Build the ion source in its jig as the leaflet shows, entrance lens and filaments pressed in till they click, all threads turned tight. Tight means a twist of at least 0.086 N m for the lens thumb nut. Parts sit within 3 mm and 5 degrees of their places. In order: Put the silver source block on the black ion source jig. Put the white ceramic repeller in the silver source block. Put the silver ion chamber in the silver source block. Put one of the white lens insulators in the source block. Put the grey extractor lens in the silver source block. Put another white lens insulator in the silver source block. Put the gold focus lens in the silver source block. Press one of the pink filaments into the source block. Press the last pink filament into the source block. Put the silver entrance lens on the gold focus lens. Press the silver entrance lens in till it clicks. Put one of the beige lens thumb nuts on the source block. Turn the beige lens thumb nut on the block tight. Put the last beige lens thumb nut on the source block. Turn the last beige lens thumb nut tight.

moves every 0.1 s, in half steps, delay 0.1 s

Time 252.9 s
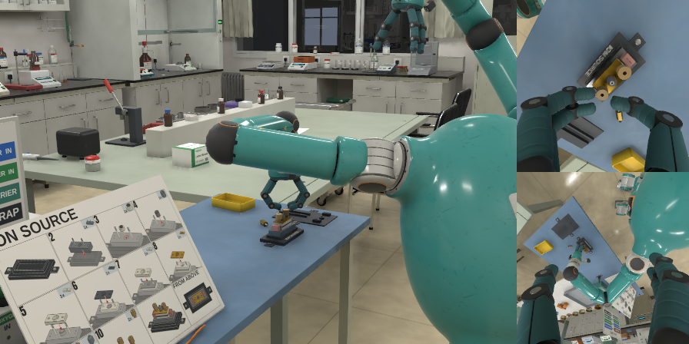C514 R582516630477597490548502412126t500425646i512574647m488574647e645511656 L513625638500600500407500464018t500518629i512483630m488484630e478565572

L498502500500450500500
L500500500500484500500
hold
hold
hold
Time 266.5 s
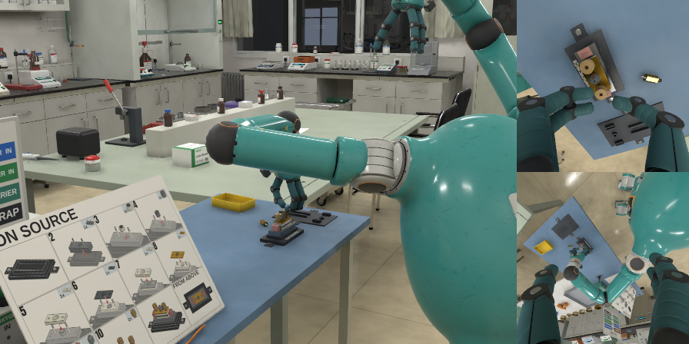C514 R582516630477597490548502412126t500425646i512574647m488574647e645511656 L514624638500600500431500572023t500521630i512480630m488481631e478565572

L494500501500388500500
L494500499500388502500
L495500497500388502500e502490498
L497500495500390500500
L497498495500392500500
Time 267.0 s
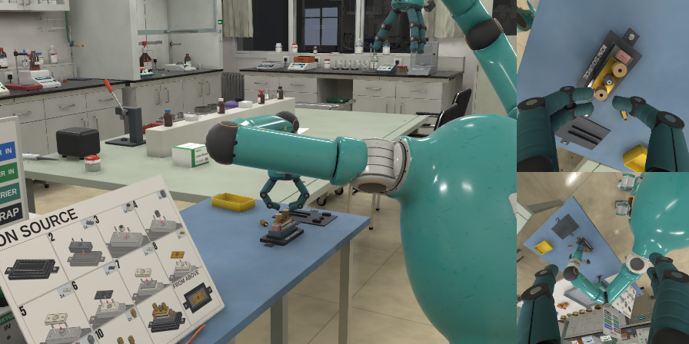C514 R582516630477597490548502412126t500425646i512574647m488574647e645511656 L513625638500600500401500488023t500521630i512480630m488481631e478564572

L497504497500426500500
L498508500500470500500
L500508500
L502506500
hold
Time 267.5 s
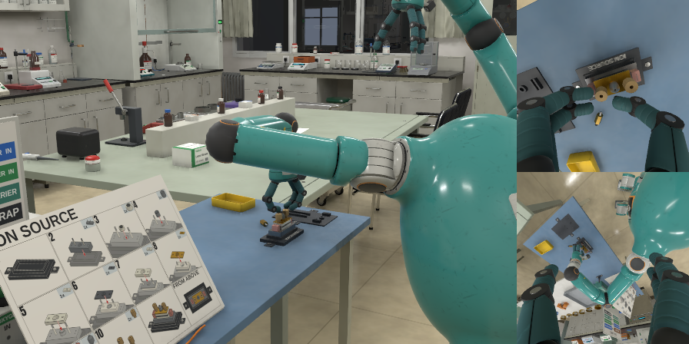C514 R582516630477597490548502412126t500425646i512574647m488574647e645511656 L512626637500600500421500439023t500521630i512480630m488481631e478564571

hold
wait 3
L498500500t500495500i500505500m500505500
hold
L498500500t500495500i500505500m500505500
Lt500497500i500505500m500505500
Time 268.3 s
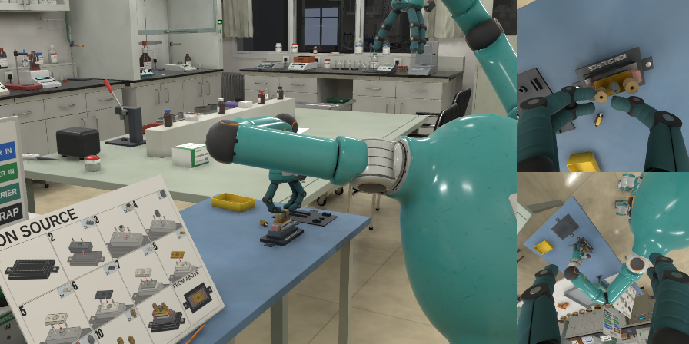C514 R582516630477597490548502412126t500425646i512574647m488574647e645511656 L512626637500600500420500439015t500517630i512484631m488485631e478564571

Lt500497500i500500499m500505500
Lt500497500i500500499m500505500
Lt500496500m500505500
Lt500496500m500505500
Lt500496500m500505500
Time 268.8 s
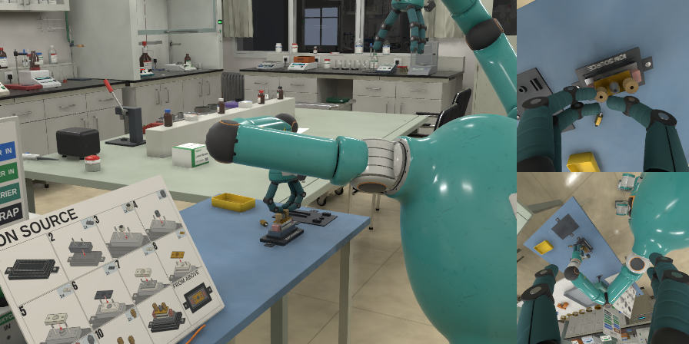C514 R582516630477597490548502412126t500425646i512574647m488574647e645511656 L512626637500600500420500439008t500512630i512484630m488491631e478564571

Lt500499498i500502499m500502499
Lt500494495i500507497m500505496
Lt500489491i500512494m500508494
Lt500487490i500513493m500509493
Lt500486491i500515493m500508496
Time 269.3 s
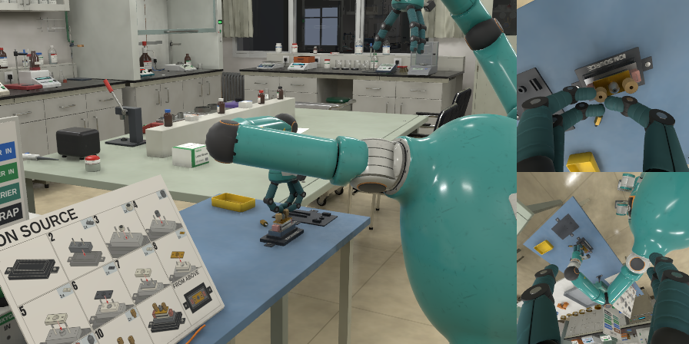C514 R582516630477597490548502412126t500425646i512574647m488574647e645511656 L512626637500600500421500439002t500511629i512483630m488499627e478564571

L500500500500502500500m500505498
L502500500500514500500
L502500502500528500500t500486490i500517492m500505497
L502500502500536500500t500487491i500516493m500504498
L502502502500538500500t500485490i500517492m500505497
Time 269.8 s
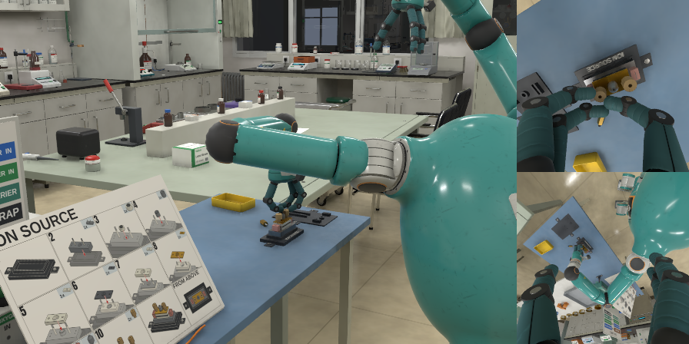C514 R582516630477597490548502412126t500425646i512574647m488574647e645511656 L512626637500600500413500451001t500510629i512483631m488501626e478564571

L502502502500536500500t500488492i500515493m500503498
L502502500500536500500t500491495i500512495m500501500
L502502500500536500500t500490493i500514493m500502499
L502502500500538500500t500488492i500515493m500503498
L502502500500538500500t500487491i500516492m500504497
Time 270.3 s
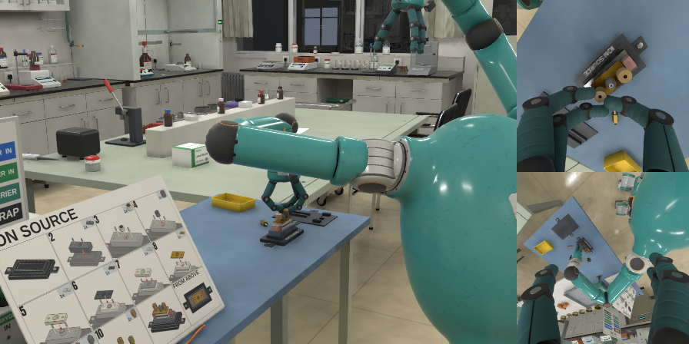C514 R582516630477597490548502412126t500425646i512574647m488574647e645511656 L512626638500600500402500483001t500510630i512483631m488501627e478565571

L502502500500536500500t500485490i500517491m500505496
L502502500500536500500
L502502500500538500500i500518491
L502502500500538500500m500506496
L502502498500536500500
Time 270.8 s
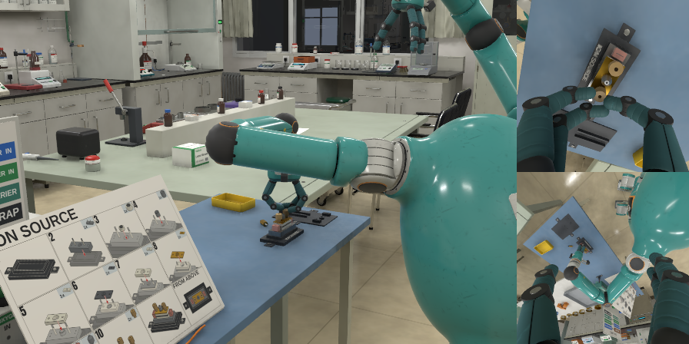C514 R582516630477597490548502412126t500425646i512574647m488574647e645511656 L513626638500600500401500517000t500509630i512483631m488501627e478565572

L502502498500536500500e502496502
L502502498500538500500
L502502498500538500500
L502502498500536500500
L502502498500536500500i500519490
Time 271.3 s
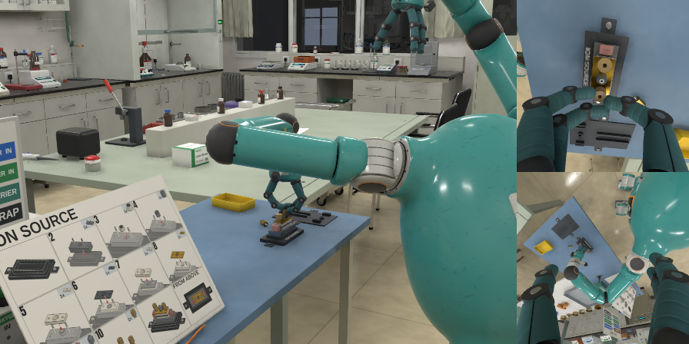C514 R582516630477597490548502412126t500425646i512574647m488574647e645511656 L513626638500600500413500549000t500509630i512483632m488502627e478565572

L502502498500536500500
L502502498500528500500
L500502498500518500500
L500502498500514500500
L500502498500512500500
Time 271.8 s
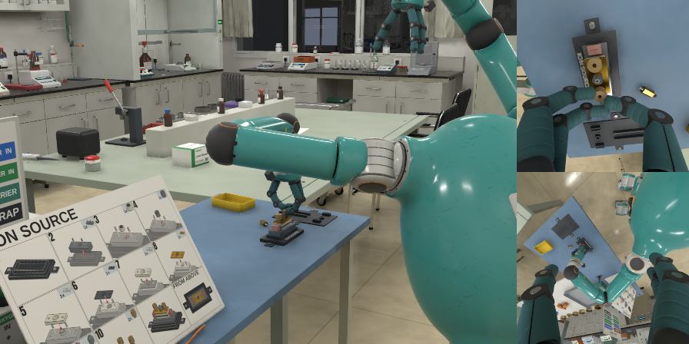C514 R582516630477597490548502412126t500425646i512574647m488574647e645511656 L514626638501600500427500569000t500510630i512483632m488502627e478566572

L500502498500512500500
L500502498500512500500
hold
hold
Lt500489492i500515492m500504497
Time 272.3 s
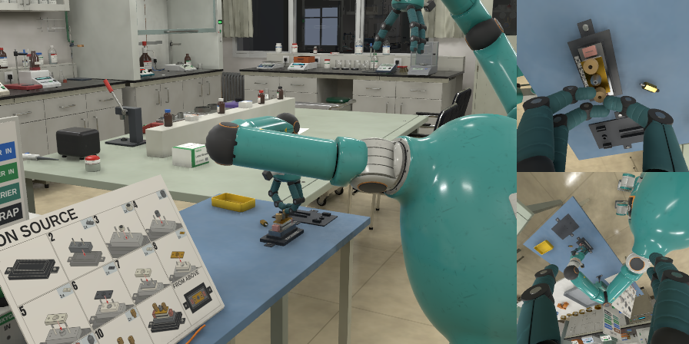C514 R582516630477597490548502412126t500425646i512574647m488574647e645511656 L514626638501600500434500575000t500510630i512483632m488502627e478566572

Lt500496498i500505498m500502499
Lt500501500i500499500m500499500
Lt500502500i500498500m500498500
Lt500504500i500496500m500496500
Lt500505500i500495500m500495500
Lt500511501i500492500m500484502
Lt500508500i500496500m500483503
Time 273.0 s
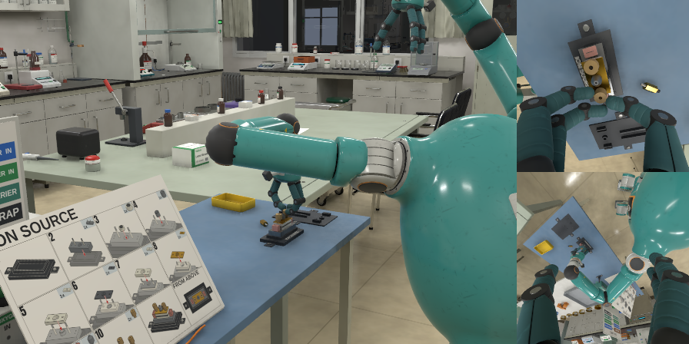C514 R582516630477597490548502412126t500425646i512574647m488574647e645511656 L514626638501600500434500575009t500514630i512479632m488497627e478566572

Li500500499
Lt500501499i500504499
Lm500496501
hold
hold
